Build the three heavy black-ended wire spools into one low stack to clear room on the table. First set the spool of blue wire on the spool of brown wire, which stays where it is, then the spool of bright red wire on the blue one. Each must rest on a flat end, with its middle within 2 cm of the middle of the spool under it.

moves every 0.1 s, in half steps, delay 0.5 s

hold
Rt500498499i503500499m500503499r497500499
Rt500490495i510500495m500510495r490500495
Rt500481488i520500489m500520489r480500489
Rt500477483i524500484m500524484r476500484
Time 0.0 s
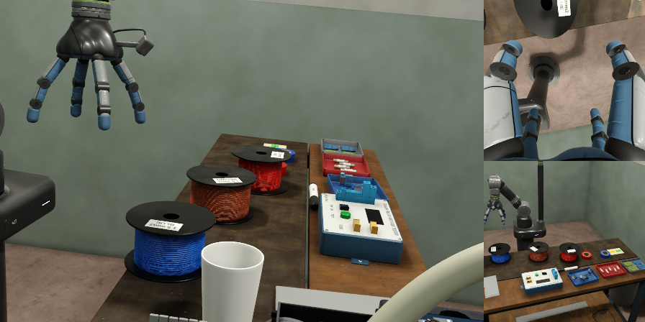C516 R442549475502599489413496451150t500414647i586500647m500586647r414500647e354510497

Rt500483485i519500486m500519486r481500486
hold
Rt500497497
hold
Rt500501501i499500501m500499501r501500501
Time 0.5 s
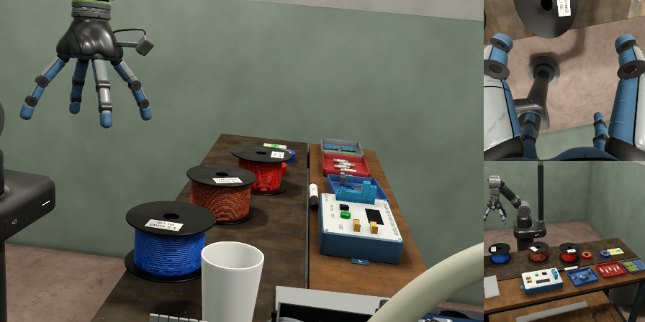C516 R442549475502599489413496451150t500404641i595500642m500595642r405500642e354510497

R515510501497502495500t500507506i493500504m500493504r507500504
R537526500490506484500t500512510i487500508m500487508r513500508
R562544500486508472500t500511509i487500508m500487508r513500508
R580556500480512464500t500512509i488500508m500488508r512500508
R588562501478512456500t500505503i494500503m500494503r506500503
R593562502477514454500t500516507i476500509m500476509r524500509
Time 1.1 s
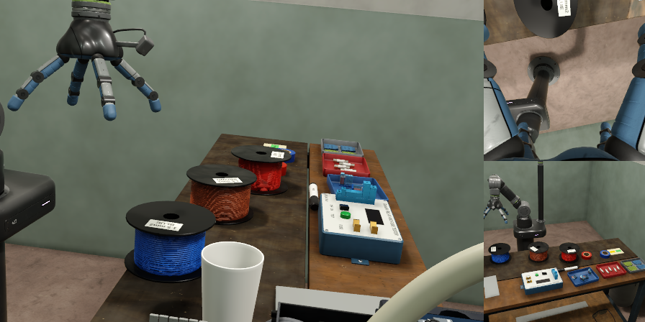C516 R442549475502599489413496451150t500387627i613500629m500613629r387500629e354510497

R586558501479514451500t500502502i497500502m500497502r503500502
R578552501482514449500t500508503i487500505m500487505r513500505
R566542500484514448500t500495499i508500498m500508498r492500498
R553534500488512447500
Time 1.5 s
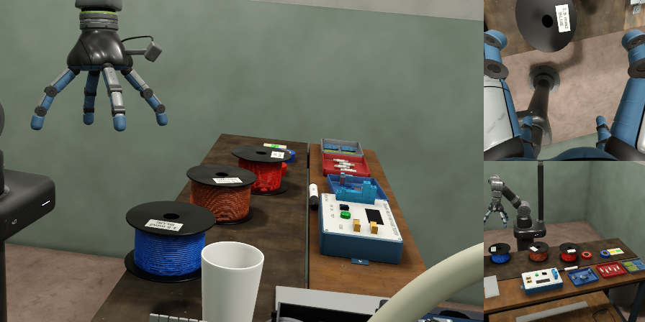C516 R450553475511598483411502454150t500401639i599500638m500599638r401500638e353510497

R541526501492510446500t500495498
R533520501494510446500
R523512501496508456500
R513508503500504471500
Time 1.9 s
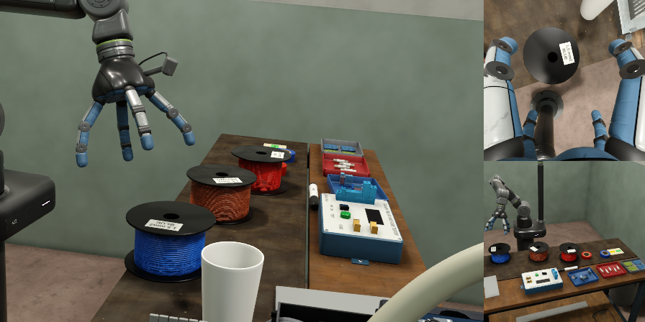C516 R462561474530591472410517459150t500409643i588500644m500588644r412500644e352509498

hold
hold
R500500500500500498500
R500500500
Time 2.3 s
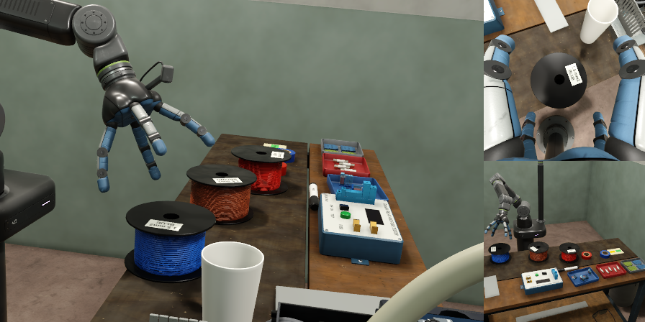C516 R472567474553576463416541464150t500406642i593500642m500593642r407500642e347508500

hold
hold
R502504500500500502500t500501501i499500500m500499500r501500500
R507520496507500511500t500499499i502500498m500502498r498500498
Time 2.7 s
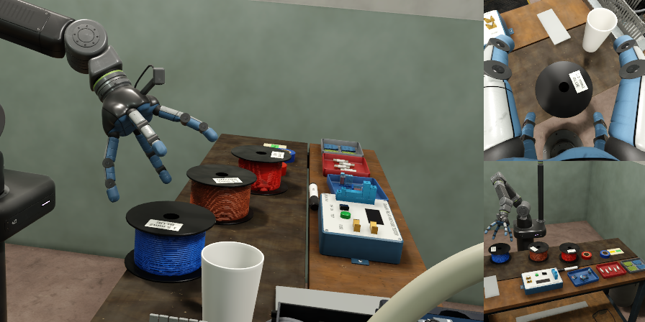C516 R473567474562569462421551465150t500406642i594500642m500594642r406500642e345507503

R512540491513500522500
R516562488520500532500
R518574490525500539500
R517584492526500541500
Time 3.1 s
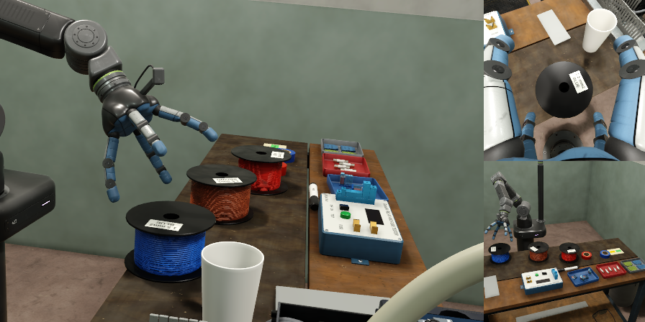C516 R473567474562569462422551465150t500406642i594500642m500594642r406500642e345506503

R515586495526500541500
R511582495522500534500
R507574496516500527500t500504502i499500501m500499501r501500501
R503562497t500509505i494500504m500494504r506500504
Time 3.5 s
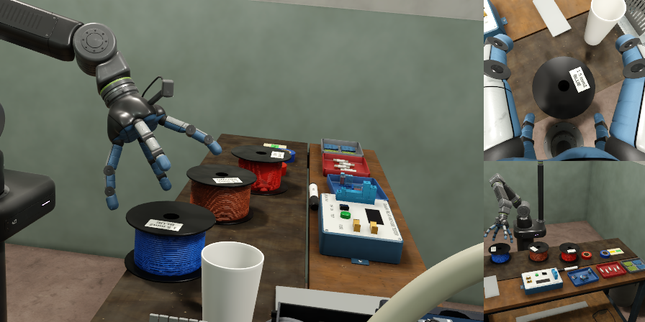C516 R475573473554577466416545469150t500405641i595500641m500595641r405500641e350508499

R502548498t500512505i490500506m500490506r510500506
R502530498i489500505m500489505r511500505
Rt500505501i489500503m500489503r511500503
R500506500t500492497m500490501r510500501
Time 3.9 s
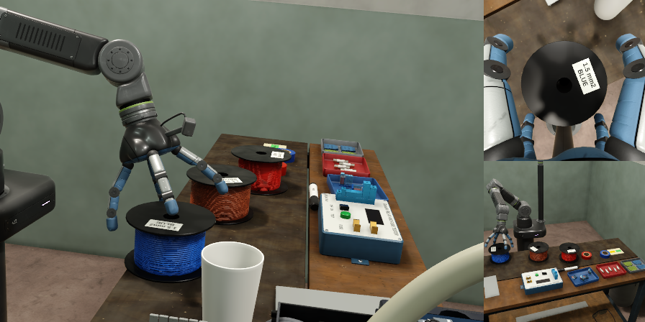C516 R477585472538589476409532473150t500405641i595500640m500596640r405500640e362516491

Ri499500501m500494500r506500500
Rm500495500r505500500
Ri499500501m500495500r505500500
R500500500m500495500r505500500
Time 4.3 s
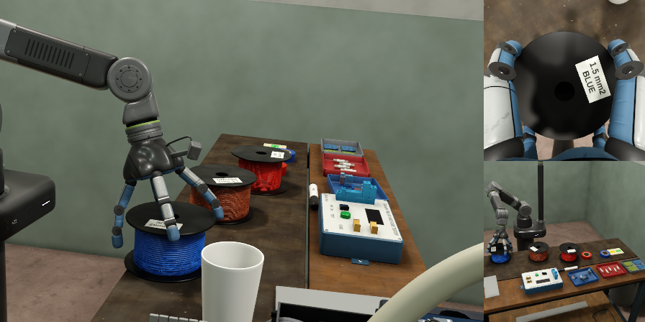C516 R477593472532593480407527474150t500415646i587500645m500587645r413500645e367520488

Rm500495500r505500500
Rm500495500r505500500
Rm500495500r505500500
Rm500495500r501500500
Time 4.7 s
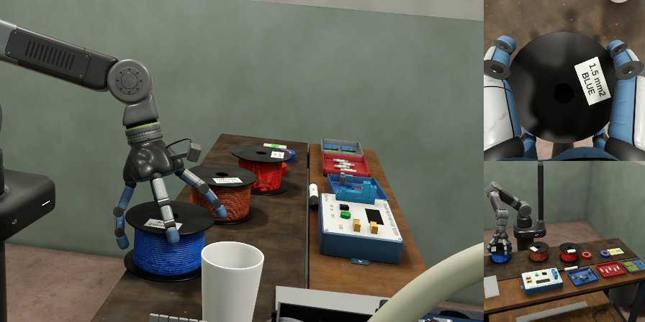C516 R477594472532593480407527474150t500407643i586500646m500576647r424500647e367520488

Rm500495500
Rm500495500
Rt500502501i498500501m500499500r501500500
Rt500525508i475500506m500478500r524500501
Rt500541508i451500504m500456493r546500495
Rt500550504i433500497m500441484r562500486
Ri434498496m500441483
Rm500440483r561500486
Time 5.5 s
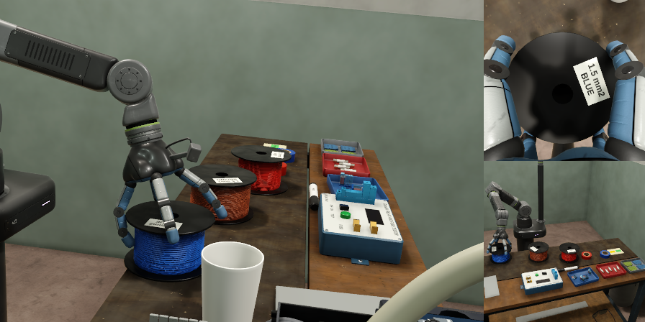C516 R477594472532593480407527474144t500407643i585500646m500566646r429500646e367520488

Rt500546503i436495497r561501486
hold
hold
R502488502
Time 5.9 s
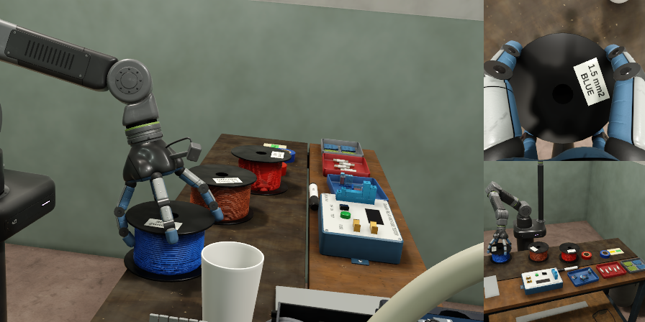C516 R477594472532592480407527474133t500415646i581503647m500564646r432500647e367520488

R503472503
R504446509i436494497m499440483r561502486
R505418515
R509396531i435494496m498440483r559505486
R512398546t500526498i443500493m498472490r553500486
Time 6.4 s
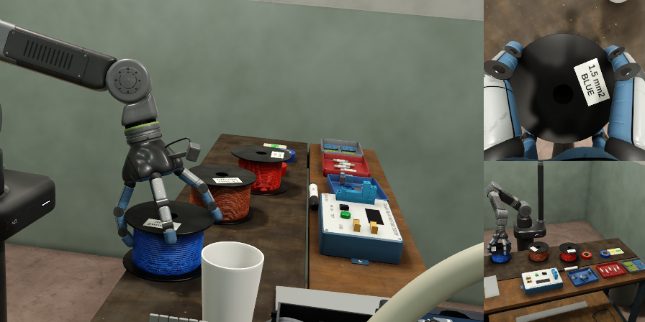C516 R477594472532592480407527475133t500416646i580503647m500565646r432500647e366520488

R522398569t500522492i463501476m500481492r531496482
R522412581500500502500t500526485i479502482m501486495r518497491
R521440573t500508500i509501507m499520515r483500513e522472534
R513464548t500496505i511502510m499517515r485502513
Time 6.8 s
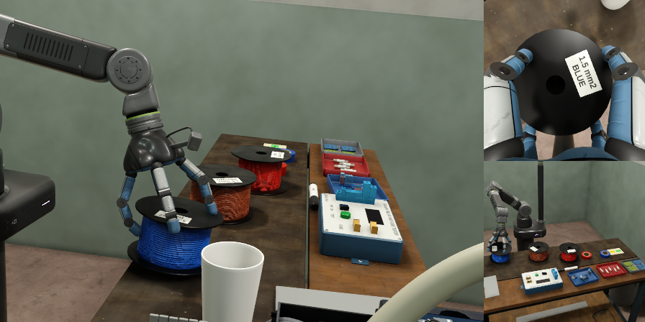C516 R477587473533592480407528474082t500439650i572500650m502537644r439500647e366518489

R507486523t500493506i509501508m499513511r489502509
Rt500502501i500500502m499501503r499501503
Ri496500501m500496501r503500501
R500500500t500505500i495500500m500495500r504500500
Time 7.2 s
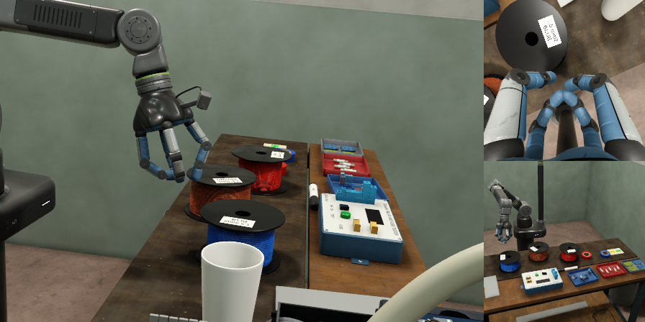C516 R480572481532592480407527474010t500477642i512498637m501503632r492498634e368514494

Rt500504501i495500500m500494500r505500500
Rt500504501i494500500m500494500r505500500
Rt500505500i494500500m500494500r505500500
Rt500506500i494500500m500494500r506500500
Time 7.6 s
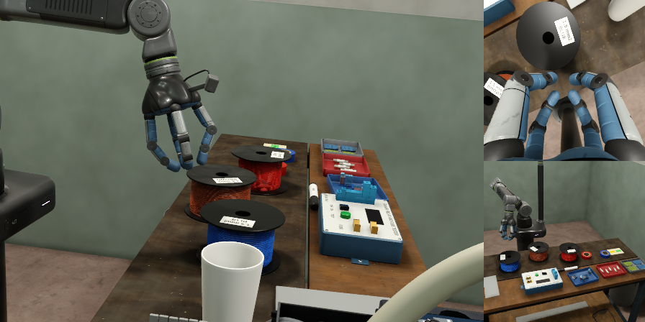C516 R481568487532593480407527474028t500475646i521500647m500519647r479500646e370512497

Rt500506500i494500500m500494500r506500500
Rt500506499i494500499m500495499r506500499
Rt500506500i493500499r506500500
Rt500497499i506501499m500510500r496500499
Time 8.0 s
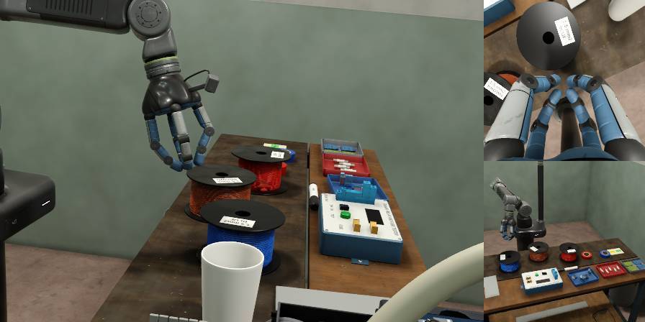C516 R481568487532593480407527474016t500481647i515500647m500513647r484500647e370512497

Rt500491499i511501500m500513499r492500498
Rt500488500i513500500m500516499r488500500
Rt500488500i517500499m500514499r481500500
Rt500487500i518500499m500517500r480500501
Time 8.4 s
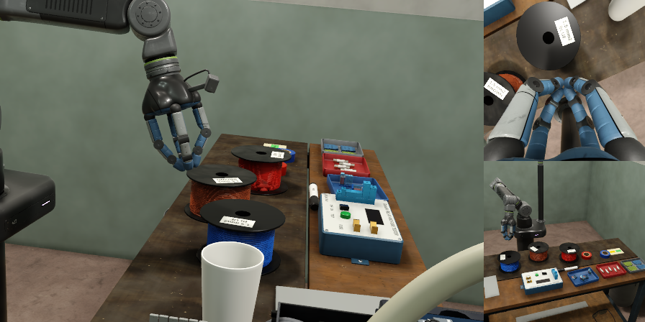C516 R481568487532593480407527474004t500488647i510499648m500508648r489500647e370512497

Rt500485500i520500499m500519500r479500500
Rt500482500i521500500m500521500r480500500
Rt500479500i520500500m500521500r480500499
Rt500479500i520500500m500520500r481500500
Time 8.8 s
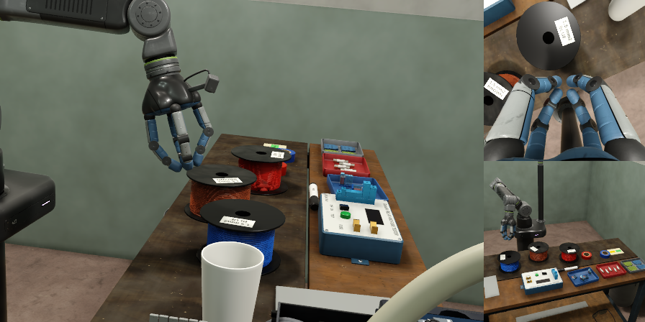C516 R481568487532593480407527474022t500481646i518500648m500519647r483500646e370512497

Rt500495500i501500500m500501500r500501500
R516504496500498502500t500501500i499500500m500498500r502500500
R535512492500494502500t500497500i502500500m500502500r498500500
R562522486503490503500t500489500i511500500m500511500r489500500
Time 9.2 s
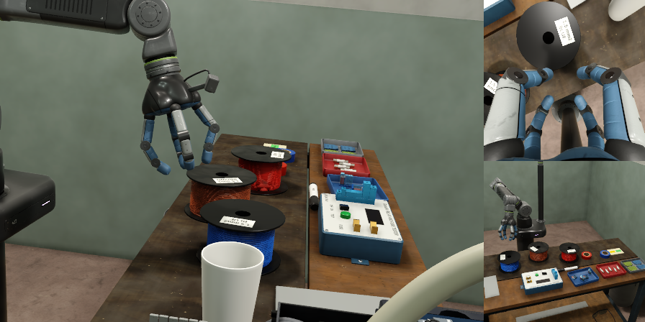C516 R481568487532593480407527474061t500463647i540500647m500540647r459500647e370512497

R584530481503488505500t500484500i516500500m500516500r484500500
R598534480504486507500t500483499i518500499m500518499r482500499
R602536479504486507500t500483499i518500499m500518499r482500499
R590534482503486505500t500485500i518500499m500518499r482500499
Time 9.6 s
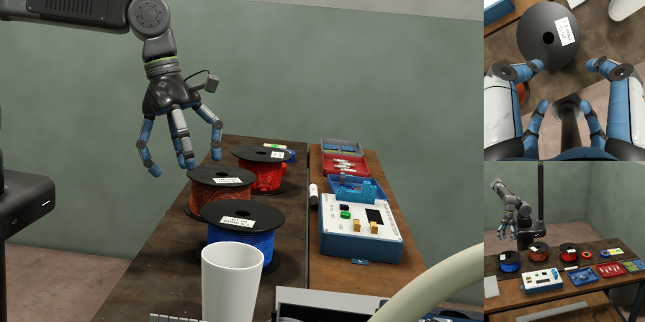C516 R481568487532593480407527474089t500448647i552500647m500553647r448500647e370512497

R575528485503488505500t500484498i518500497m500518497r482500497
R549520491t500483495i517500494m500517494r483500494
Rt500488495
R512504497
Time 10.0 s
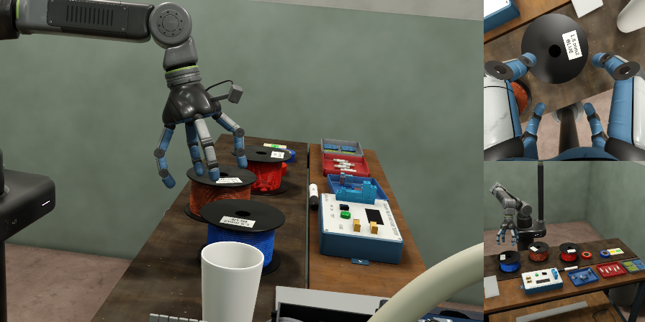C516 R492572485530594484408525470118t500432647i567500647m500567647r434500647e382518494

hold
hold
Rr499500500
R500502500
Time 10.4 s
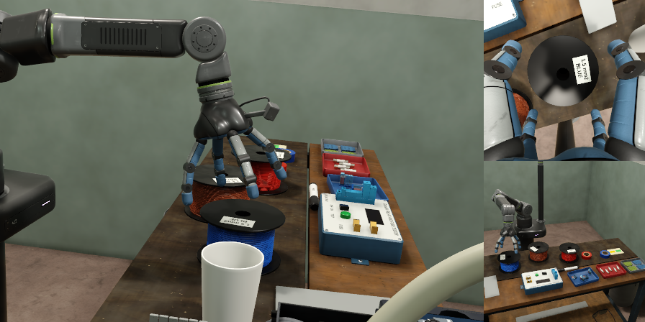C516 R505576483528595488409522464150t500411644i589500644m500589644r411500644e396527494

R504520499502500508500
R509544496508500517500
R513566495512500524500
R513574493512500528500t500503501r502500501
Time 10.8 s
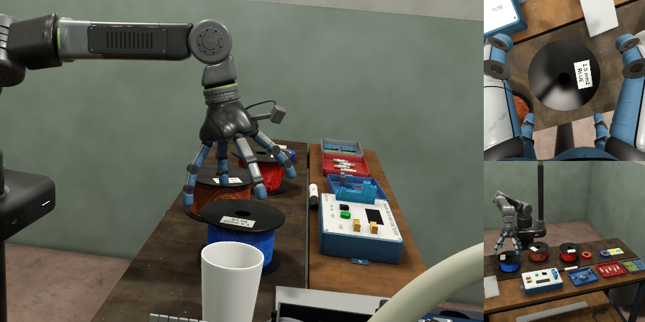C516 R506577482528595488410522463150t500404641i595500641m500595641r405500641e398528494

R509568496509500523500t500508505i494500504m500494504r508500505
R506556499t500512506i489500506m500489506r513500506e533530511
R502536500t500510504i489500505m500489505r512500504
R500520500t500508501i489500503m500489503r512500502
Ri489500501m500489501r511500500
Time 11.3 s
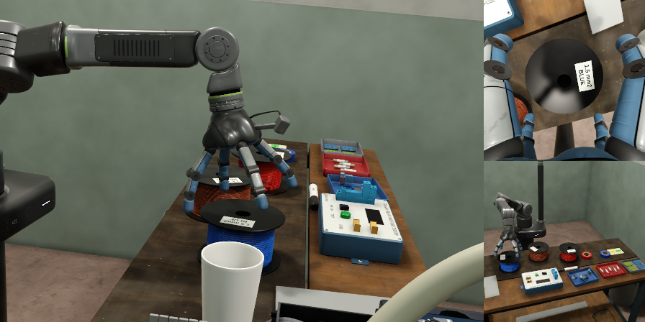C516 R507580482524597489409519464150t500404641i595500641m500595641r404500641e402532495

Rt500498500i494500500m500494500r499500500
Rt500496500i494500502m500495502r506500502
Rt500514504i471500505m500473505r531500504
Rt500532505i446500501m500447500r556500499
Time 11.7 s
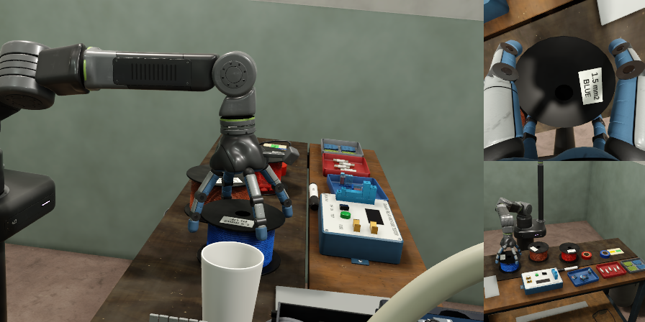C516 R508591481513599494407510465150t500416647i587500646m500587646r415500646e410539497

Rt500539504i435500495m500438495r563500494
Rt500538503i435501494m500443495r557501494
Ri437501495m499448496r554501495
Rr552501496
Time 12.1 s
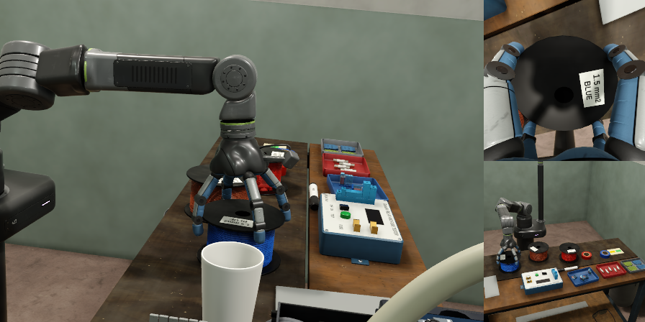C516 R508592481512599494407510464147t500416647i580500646m500578647r420500646e410539497

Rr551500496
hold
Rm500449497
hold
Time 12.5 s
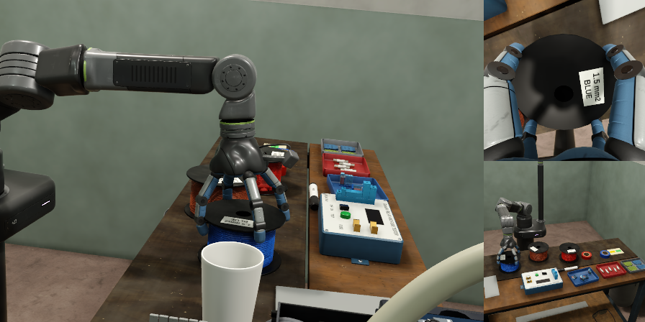C516 R508592481513599494407510465135t500418647i578499647m501569647r431499646e409538497

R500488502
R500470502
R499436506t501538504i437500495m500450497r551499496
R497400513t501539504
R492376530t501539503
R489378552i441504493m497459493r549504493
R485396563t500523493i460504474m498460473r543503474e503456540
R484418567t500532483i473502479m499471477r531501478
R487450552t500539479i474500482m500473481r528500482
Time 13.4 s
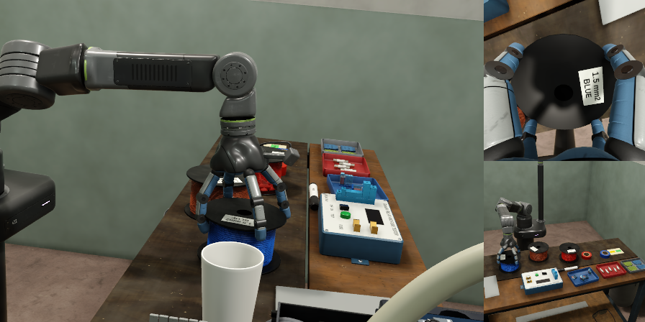C516 R508589482513599494407510464133t500418647i578498647m501567648r431498646e410538498

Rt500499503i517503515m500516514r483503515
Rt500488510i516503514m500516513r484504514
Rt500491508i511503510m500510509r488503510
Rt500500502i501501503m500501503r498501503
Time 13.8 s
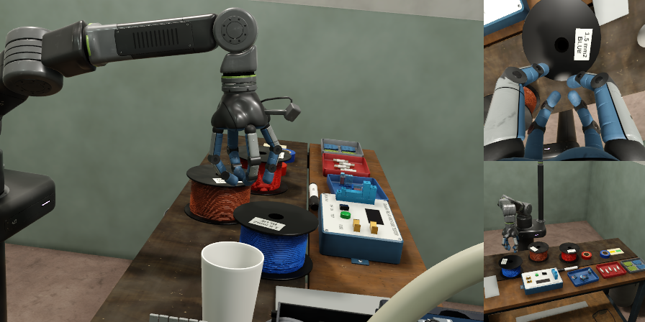C516 R507571488513599494407510464035t500461649i511500638m500512639r488500638e411532503

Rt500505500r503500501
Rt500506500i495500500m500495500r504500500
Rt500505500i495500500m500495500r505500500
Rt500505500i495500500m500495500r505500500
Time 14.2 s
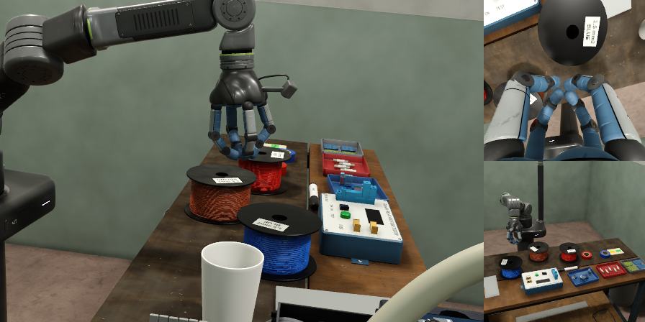C516 R505565494513599494407510464015t500481642i511498641m500511641r490498640e410528506

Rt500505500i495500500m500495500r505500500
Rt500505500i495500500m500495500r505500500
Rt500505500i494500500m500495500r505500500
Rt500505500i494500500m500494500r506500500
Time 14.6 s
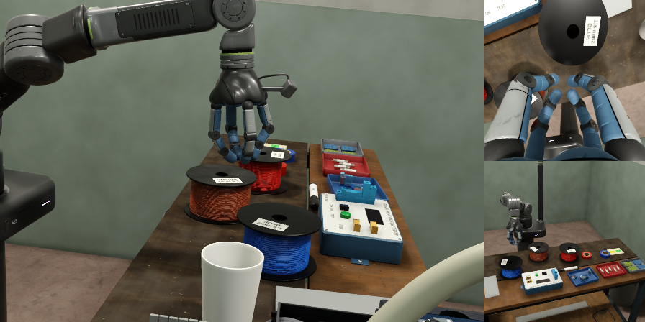C516 R505565494513599494407510464021t500479647i516500647m500516647r484500647e410528506

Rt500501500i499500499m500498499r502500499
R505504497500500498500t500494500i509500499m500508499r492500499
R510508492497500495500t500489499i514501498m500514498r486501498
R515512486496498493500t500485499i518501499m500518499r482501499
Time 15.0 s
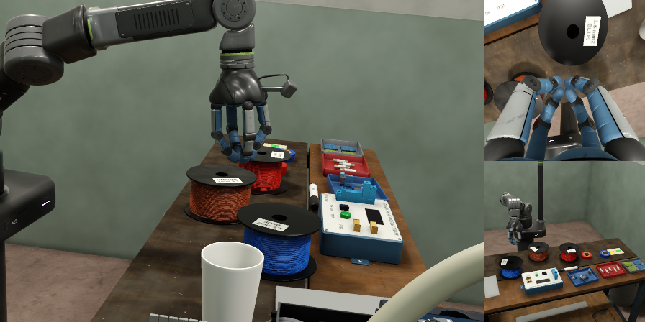C516 R505565494513599494407510464009t500485647i511500647m500511647r489500647e410528506

R519514483496498491500t500483500i519500500m500519500r480500500
R521516483495498489500t500482500i519500500m500519500r480500500
R523516483495498489500t500482500i519500500m500519500r481500500
R523516483495500489500t500483500i519500500m500519500r481500500
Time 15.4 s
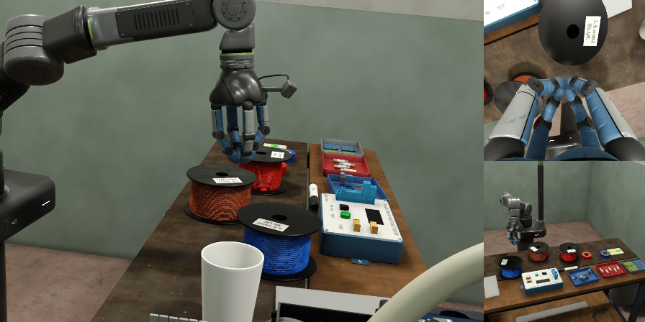C516 R505565494513599494407510464008t500487647i511499647m500511647r490499647e410528506

R523516483495500489500t500483500i519500500m500519500r481500500
R520516481495500489500t500483500i519500500m500519500r481500500
R520516481495498489500t500483500i519500500m500519500r481500500
R521516483495498489500t500483500i519500500m500519500r482500500
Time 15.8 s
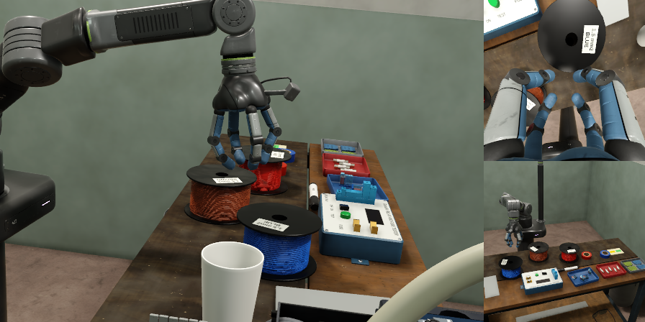C516 R507566492516598493408512464044t500469646i529500646m500529646r471500646e409529504

R521514483495498489500t500484500i518500500m500518500r482500500
R523514483495498489500t500483500i518500500m500518500r482500500
R520516481495498489500t500484498i518500497m500517497r482500497
R523516483495498489500t500483495i517500494m500517494r483500494
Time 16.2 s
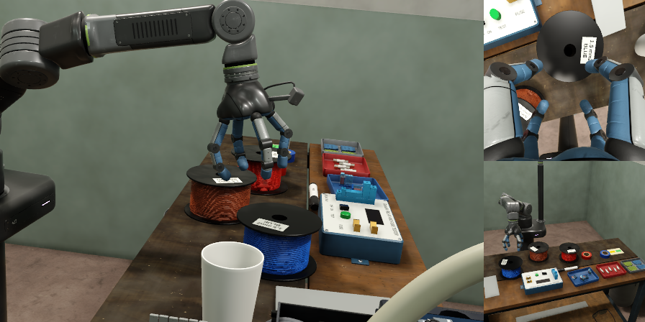C516 R511569489523597490409518463095t500444647i555500647m500555647r445500646e409530503

R521516483495500489500t500484492i515500492m500516492r485500492
R523516483495500489500t500488492m500511493
R521516483495500489500t500493496i506500496r494500496
R517514486496498491500t500499498
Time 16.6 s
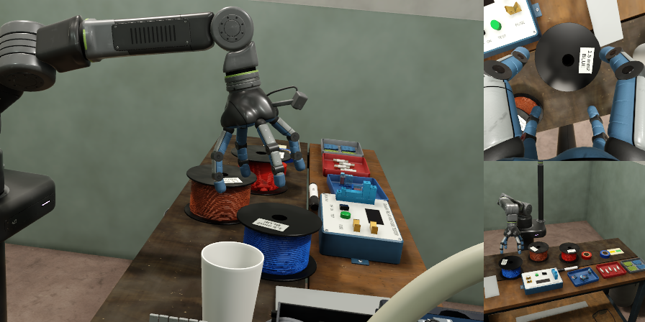C516 R515571486528595488410522462142t500422647i579500647m500579647r421500647e408531501

Rt500501500
hold
hold
hold
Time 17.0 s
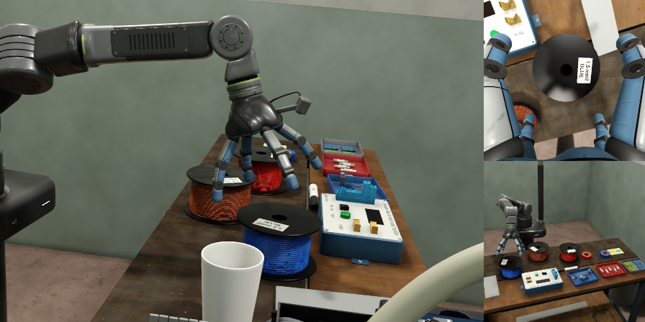C516 R518574484534593486412526461150t500402639i597500640m500598640r403500640e407532500

R505522497504500507500
R509546496505500515500
R513572495509500523500
R513582495510500526500
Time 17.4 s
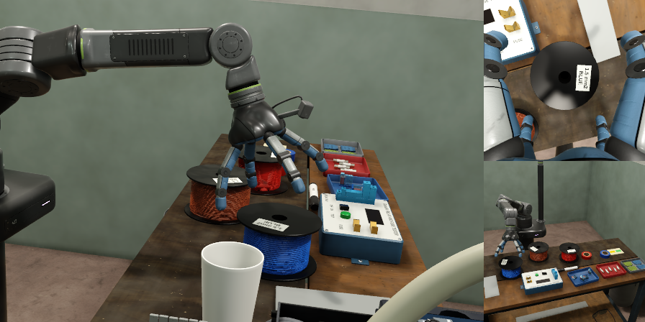C516 R520575482537591485413529459150t500400638i600500638m500600638r400500638e407533499

R511582495510500524500
R510574498508500519500
R506560499505500511500
R504544499t500502501i498500501m500498501r502500501
